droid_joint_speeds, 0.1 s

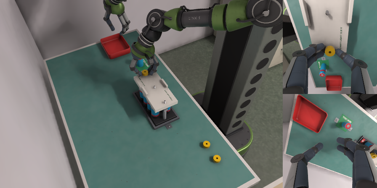R joints 1 -20 103 -36 -62 -115, 363 -285 904, 0 0 -100, -58 82 0, 35, tips 0 -26 145, 12 26 146, -12 26 146. L joints -53 -4 77 -36 -49 -118, 345 -51 833, -2 1 -100, 99 -15 -2, 28, tips 0 23 145, 12 -23 147, -12 -22 146. Torso joints 829. Base. Camera 635 618 1557, -24 -60 -76, -90 43 -6

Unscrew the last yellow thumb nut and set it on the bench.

[0.00, 0.00, 0.00, 0.00, 0.00, 0.00, 0.72, 0.000, 0.000, 0.000, 0.000, 0.000, 0.000, 0.000, 0.000, 0.000, 0.00, 0.00, 0.00, 0.00, 0.00, 0.00, 0.78, 0.000, 0.000, 0.000, 0.000, 0.000, 0.000, 0.000, 0.000, 0.000, 0.000, 0.000, 0.000, 0.00]
